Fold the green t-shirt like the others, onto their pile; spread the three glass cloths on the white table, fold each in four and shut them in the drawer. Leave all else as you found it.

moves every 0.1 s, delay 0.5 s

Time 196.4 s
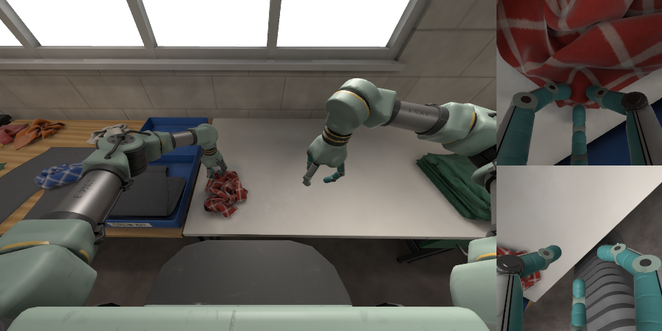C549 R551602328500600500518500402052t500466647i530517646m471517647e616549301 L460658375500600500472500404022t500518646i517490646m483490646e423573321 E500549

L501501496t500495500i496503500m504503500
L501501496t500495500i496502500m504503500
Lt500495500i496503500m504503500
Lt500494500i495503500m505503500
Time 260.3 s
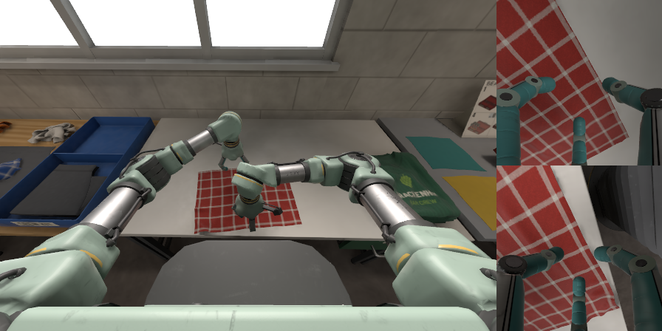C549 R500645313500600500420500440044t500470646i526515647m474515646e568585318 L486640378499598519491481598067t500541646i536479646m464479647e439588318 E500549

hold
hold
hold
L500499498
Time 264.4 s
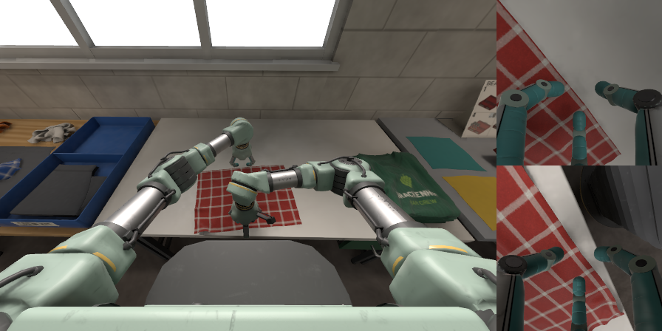C549 R497652310500600496417498445044t500470646i526515647m474515646e566589317 L492651388498597524494476597045t500531646i527485646m474485646e450589318 E500549

R501507498499499500500 L499506498
R500506499 L499505498
R500505499 L499504498
hold
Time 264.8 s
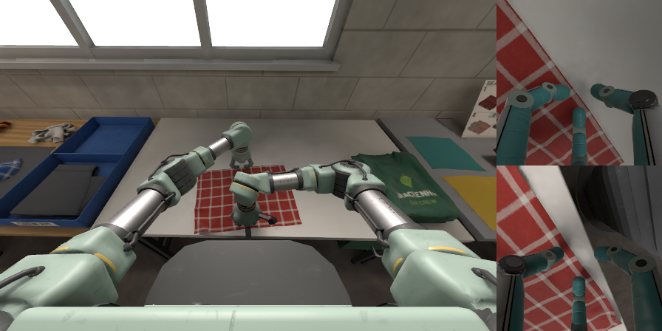C549 R499655309501600491419495442044t500470646i526515647m474515646e568591316 L491655387498597523491477597027t500524644i518490643m483490644e450591317 E500549

hold
L500501498i501499500
hold
Rm499501501
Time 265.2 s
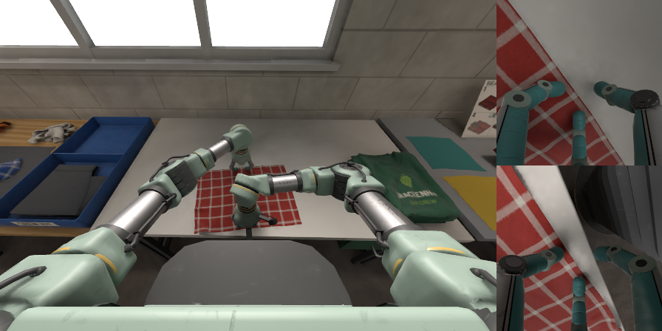C549 R499657308501599489419495441044t500470646i526515647m474515646e568592315 L491657387497597523490476597042t500530647i525486647m475485646e450592316 E500549

Li501498501
R500501499t500504500i496498500m503498500 Lt500494500i497501501m503501501
R500501500m504498500 L499501497i496501501
R500501501t500504500i496498500 Lt500494500m504502501
R500501501t500504501i496498500m503498501 L499502496t500494500i495502500m504502500
R500501501i496498500m503498501 Lt500494500i495502500m505502500
R500501501t500504501i496498500m503498501 L499501496t500494500m505502500
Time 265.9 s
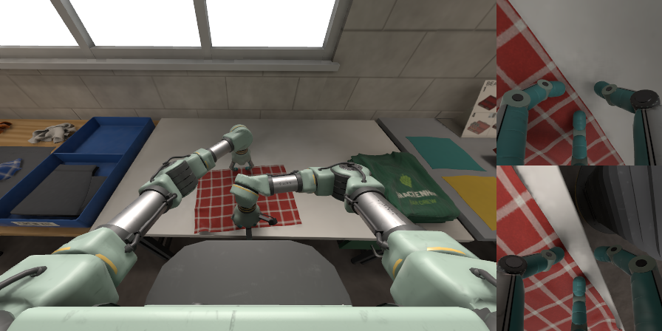C549 R499658309501599490419495441044t500470646i526515647m474515646e568592315 L491657387497597523490476597042t500530647i525486646m475486646e451592317 E500549

Rt500505500i496498500m504497500 L499501496t500494499i496502500
R500501501t500505500i496498500m504497500 L499501496t500494499i496501500m504501500
R500501501t500505500i496498500m504497500 L500501495t500495500i496501501m504501501
R500501501t500504500i496498500m503497500 Lt500496501i497501501m504501501
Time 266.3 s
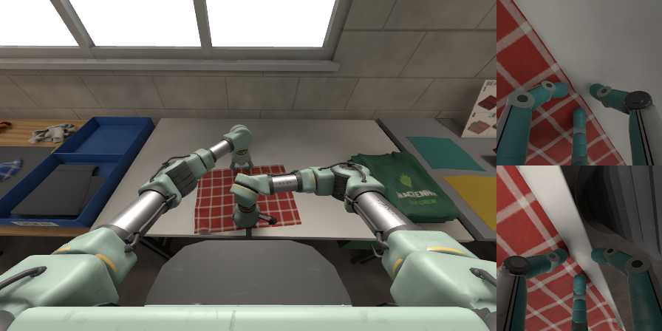C549 R499658309501599490419495441034t500475646i522512647m479513646e568592315 L491657387498597523490476597031t500523647i521489646m479489647e450592317 E500549

R500501501t500504500i496497500m503497500 L500501495t500496500i496501500m504501500
R500501501t500504501i496497500m503497501 Lt500495500i496502500m505502500
R499501501t500504501i495497500m503498501 L499501496t500494499i496502500
R499501501t500504501i495498500m503498501 L499501496t500495500i496501501m504502501
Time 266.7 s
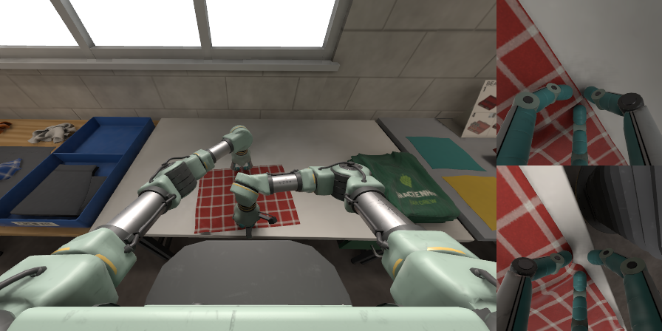C549 R499658310501599490419495441023t500482646i518510647m484510646e568592315 L491658386498597524490476597018t500515646i516492646m484492646e450593316 E500549

R500501501t500505500i495498500m503497500 L499501496t500495500i496501500m504502500
R500501501t500505500i495497500m504497500 L499501496t500495500i495502500m505502500
Rt500505500i495497500m504496500 L499502496t500494499i494502499m506502499
Rt500501500i495497500m504496500 Li494502499m502500499
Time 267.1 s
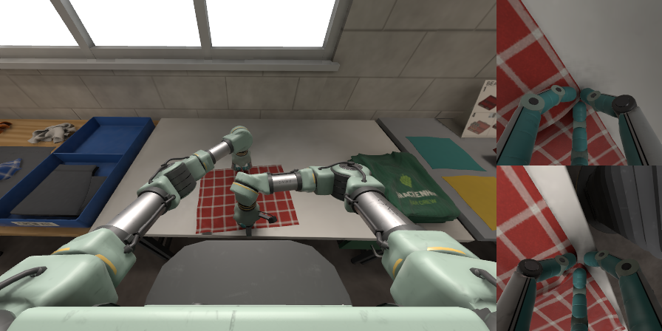C549 R499658311501599489419495441012t500487646i513507647m488507646e568592316 L491658385498597524490476597007t500510647i511494646m489494646e449593316 E500549

R500502500t500500499i494496499m500498499 Lt500497498i493502499
Rt500504498i496498498m502496498 Lt500493496i492502496m508503496
Rt500510496i490494493m509493494 Lt500487493i486506491m515508492
Rt500515493i483491488m516489490 Lt500482489i479510485m522512486
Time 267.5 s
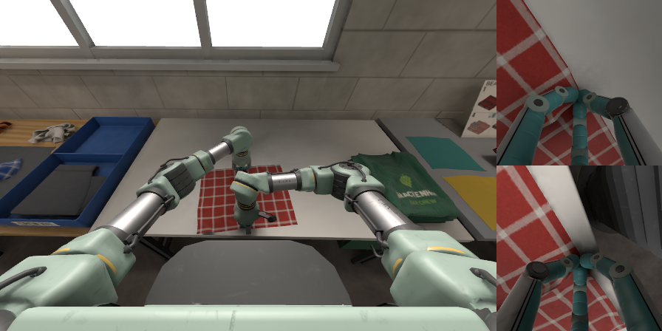C549 R499658311501599489419494441002t500492647i508505647m492506647e568592316 L491658385497597524490476597001t500506648i509496647m492496647e448593316 E500549

Rt500517490i479487483m520487486 Lt500482489m522512485
hold
Ri479487484
hold
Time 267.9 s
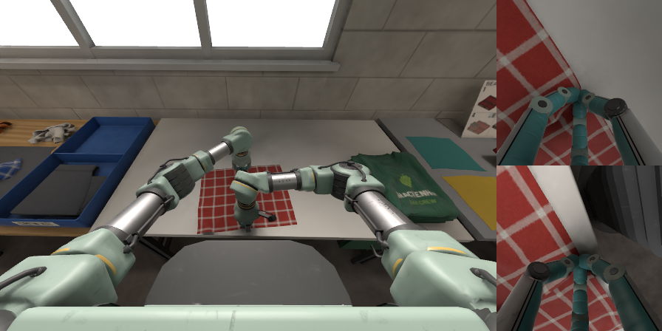C548 R499658312501599489419494441000t500493647i506503648m493506647e568592316 L491657385497597524490476597000t500505648i508497648m492496647e448594316 E500549

L499501498
R500497498 L499498498
R500492498 L499493498
R500484499 L499485498
R500476499 L499477498
R500472499 L500471498i478511485
R500472498 L500470498
R500475499 L500474498
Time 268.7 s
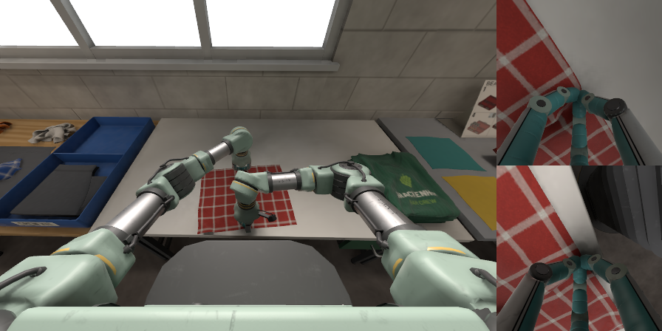C549 R499658312501599489419495441000t500495646i506504648m495504646e568592316 L491657384498597524490476597000t500504647i508497647m493496647e448594316 E500549

R500480499 L500479498
R500486499 L499487498
hold
Rt500514492i481488486m516489488
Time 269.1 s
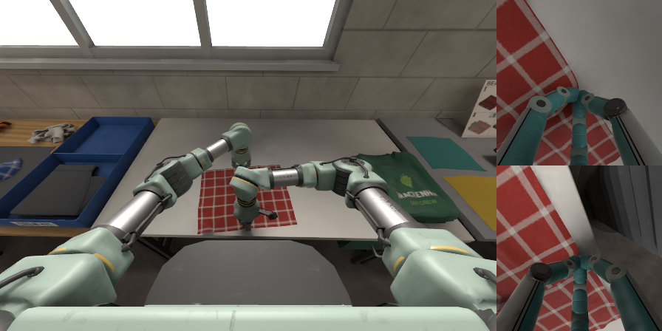C549 R499652311501599489419494441000t500495646i506504648m495504646e568588317 L491652384498597523490476597000t500504647i508497647m493496647e446592316 E500549

Rt500507496i490494493m508495495
Rt500503498i495497496m503498498
Rt500503498
Rt500501498i496498497m502499498 L500498499
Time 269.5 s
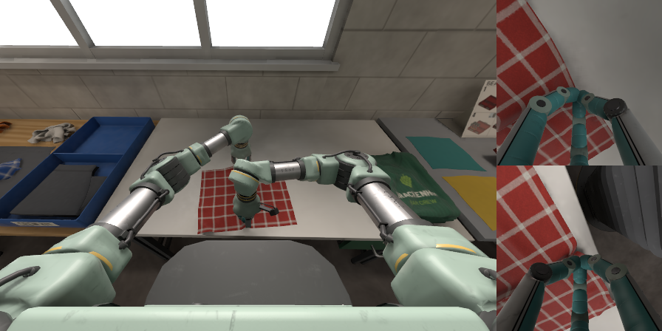C549 R499645311501599489419494441000t500495646i506504648m495504646e568584319 L491645384498597523490476597000t500504647i508497647m493496647e445589318 E500549

R499500501t500491500i505503499m494503500
R498501503499500500500t500479501i516509500m484509501
R498503504498500499500t500478500i520512500m481511501
R497504505497500499500t500483499i516509500
R497505505
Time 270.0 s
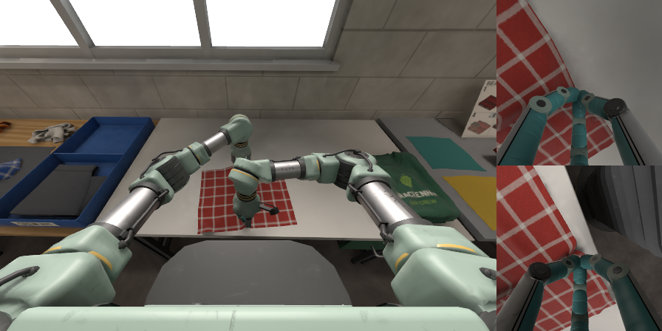C549 R499644311501599489419494441000t500494647i507505647m494505647e568584319 L491645384497597523490477597000t500504647i508497647m493496647e445589318 E500549

R497506506497500500500t500497500
R497506505497500500500t500500501i501500500m499500500
R498507504497500500500
R499508502t500501500i500499500
